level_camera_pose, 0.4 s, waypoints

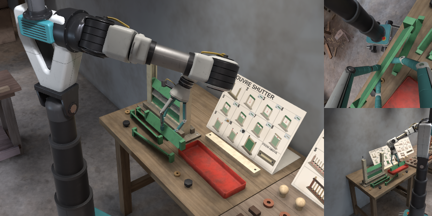R 6 1024 1355, -43 86 -26, 70 50 51, 38, tips 0 3 199, 32 19 199, -30 18 199. Base. Camera 1206, 0 56 83, 100 0 0
R502756589457586474570550551038t500500500i500500500m500500500 B500500500

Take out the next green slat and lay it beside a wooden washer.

R504779561456586475569550552039t500506497i499495499m499495500
